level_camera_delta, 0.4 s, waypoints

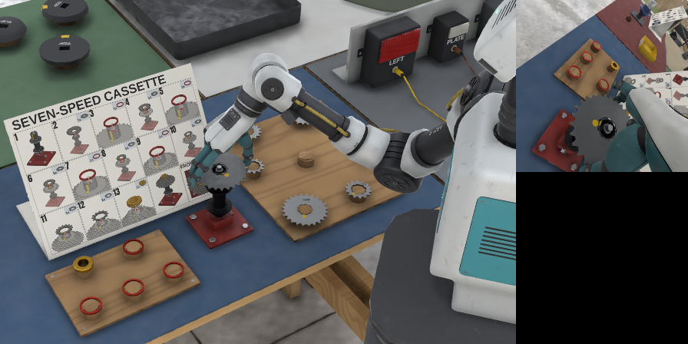R -27 1146 1352, 0 100 8, -83 4 -56, 96, tips 16 -1 124, 26 138 103, 4 126 121, -10 41 66, -21 39 60. Base. Camera 1296, 2 65 76, 100 -3 0

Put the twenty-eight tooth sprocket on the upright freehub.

R500498501500500500500t499503501i500500500m500493503r500500500l500500500 B500500500
